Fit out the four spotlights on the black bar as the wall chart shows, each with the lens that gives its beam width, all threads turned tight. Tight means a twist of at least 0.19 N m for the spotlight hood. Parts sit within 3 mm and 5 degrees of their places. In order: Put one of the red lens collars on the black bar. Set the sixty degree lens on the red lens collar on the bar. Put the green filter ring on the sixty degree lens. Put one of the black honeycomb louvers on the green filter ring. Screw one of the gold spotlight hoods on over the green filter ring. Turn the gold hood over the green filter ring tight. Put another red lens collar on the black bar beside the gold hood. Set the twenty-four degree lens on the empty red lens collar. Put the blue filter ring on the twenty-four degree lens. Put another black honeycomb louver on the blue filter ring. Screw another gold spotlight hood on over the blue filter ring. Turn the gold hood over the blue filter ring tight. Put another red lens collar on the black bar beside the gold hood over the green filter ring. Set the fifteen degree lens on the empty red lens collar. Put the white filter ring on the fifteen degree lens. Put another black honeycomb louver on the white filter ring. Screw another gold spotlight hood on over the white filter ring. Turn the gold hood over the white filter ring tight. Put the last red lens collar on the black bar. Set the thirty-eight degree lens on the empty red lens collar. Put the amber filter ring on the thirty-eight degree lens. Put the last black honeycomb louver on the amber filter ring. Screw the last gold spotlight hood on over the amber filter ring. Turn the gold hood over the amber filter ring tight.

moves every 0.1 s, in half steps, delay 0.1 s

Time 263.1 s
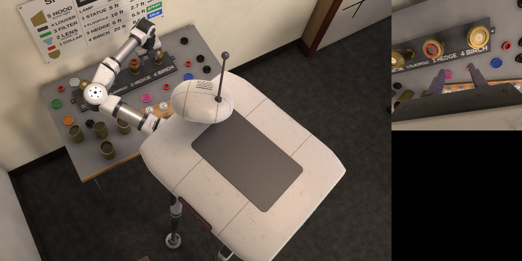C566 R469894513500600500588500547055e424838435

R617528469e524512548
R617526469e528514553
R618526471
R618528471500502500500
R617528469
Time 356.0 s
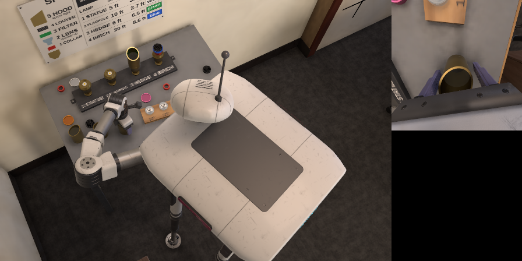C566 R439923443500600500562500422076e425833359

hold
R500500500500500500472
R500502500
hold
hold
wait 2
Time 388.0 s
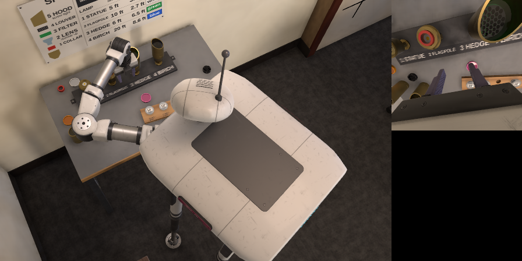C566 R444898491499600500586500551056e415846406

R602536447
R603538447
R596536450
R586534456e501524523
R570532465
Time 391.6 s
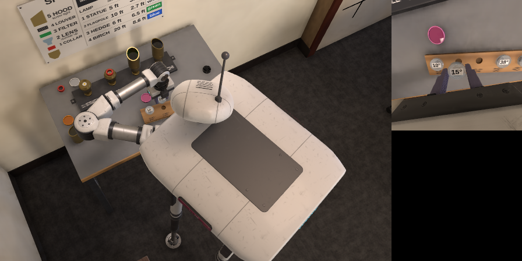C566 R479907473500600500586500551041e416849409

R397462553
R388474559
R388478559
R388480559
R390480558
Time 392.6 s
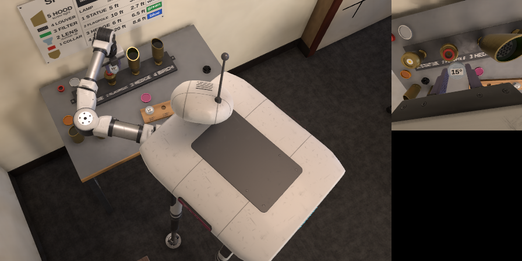C566 R427891499501600500586500551041e416844412

R480514510
R493512503
hold
hold
hold
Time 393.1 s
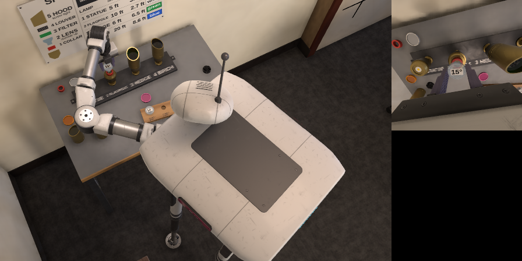C566 R420893503500600500586500551041e417844414

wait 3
R500510500
R503522501
R503528501
R500524500
R499518498
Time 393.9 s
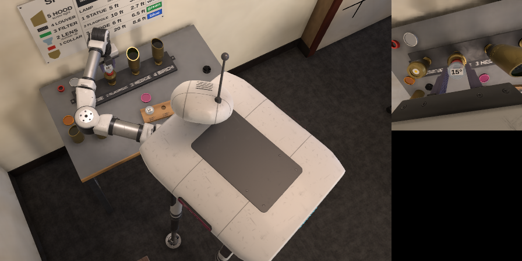C566 R420896503500600500586500551041e417846414

R500512500
hold
hold
R500502500
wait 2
R500502500500502500512
hold
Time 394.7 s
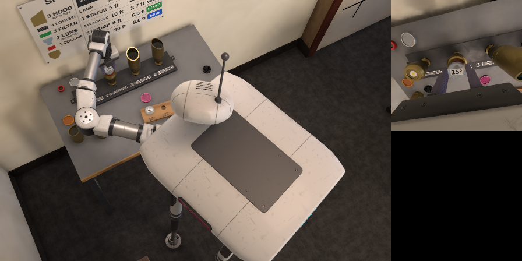C566 R420899503500600500586500551041e416848413

hold
hold
hold
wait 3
R500486500500500500512
R498470501
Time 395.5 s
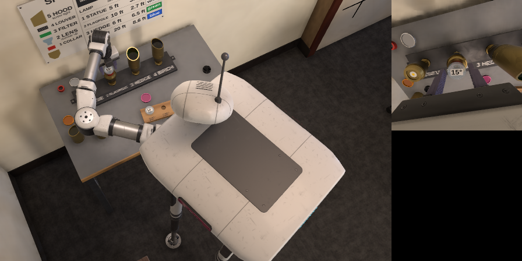C566 R420899503500600500587500550053e416848413

R491446499502498499500
R477434501503496501500
R436462503503492503500
R405506505506488504500
R389540504508486503500
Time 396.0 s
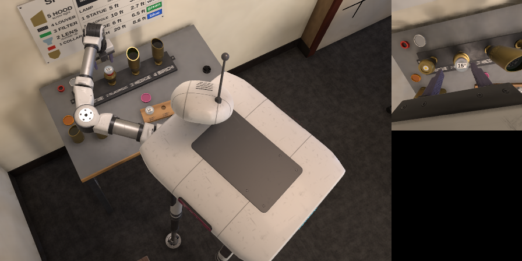C566 R414888503499600502585500553065e417842413

R389558504507486506500
R391566504507486506500
R396570504507486506500
R410578502507488506500
R430584503504490505500
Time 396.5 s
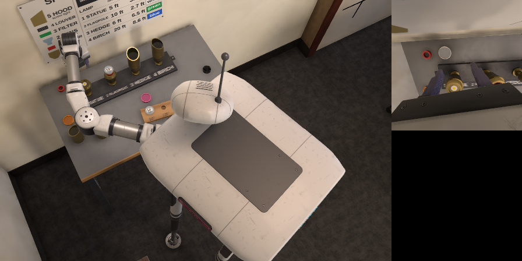C566 R384902504495600507577499563065e417850415

R458578502
R482568503502498504500
R494548500
R500530500
R500514500
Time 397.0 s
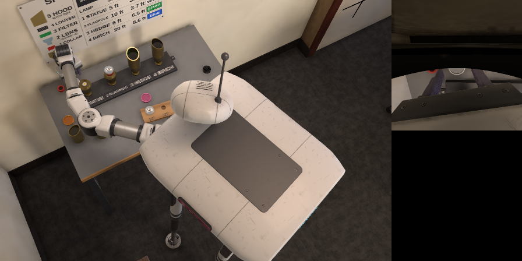C566 R374920504492599509574500567065e417859418

R500506500
hold
hold
hold
R501508497
R502518495
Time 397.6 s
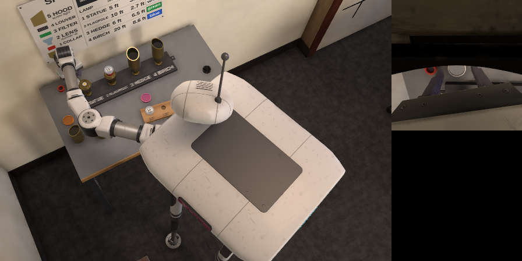C566 R374922504491599509574500567065e417859418

R502526495
R500526496
R501520497
R502512499500500500477
R500506500
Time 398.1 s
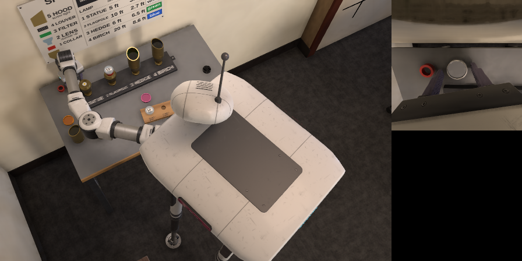C566 R374928503492599509574500567065e417862416

R500504500
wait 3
R500500500500500500494
hold
hold
R500488500
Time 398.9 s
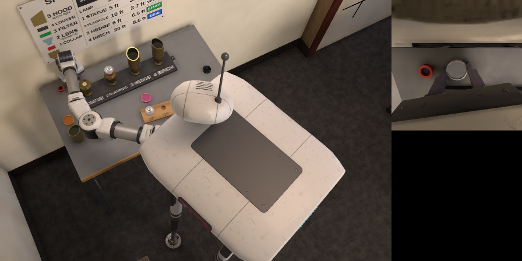C566 R374929503492599509574500567047e417863417

R500470500
R500440500
R500414500
R509392501
R523384499499502498500e499450492
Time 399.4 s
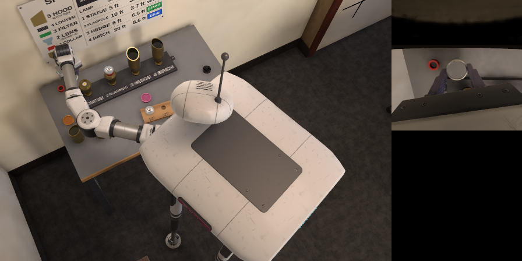C566 R375914503491599509574500567047e417857416

R554398499499508498500
R586422499499512498500
R610448498500514500500
R620466498500514500500
R620476498499514498500
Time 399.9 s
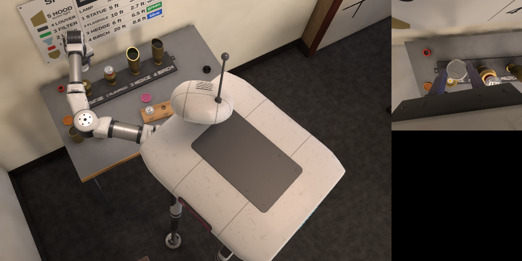C566 R395892503492599510580500560047e416845410

R611484497499514498500
R592500499499512498500
R569514500499508498500
R539522499
R513522501
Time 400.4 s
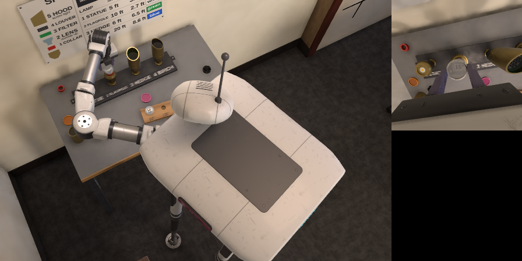C566 R419891503493599510586500552047e416843408

R503514501
R500506500
hold
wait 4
R501508502
R499516503
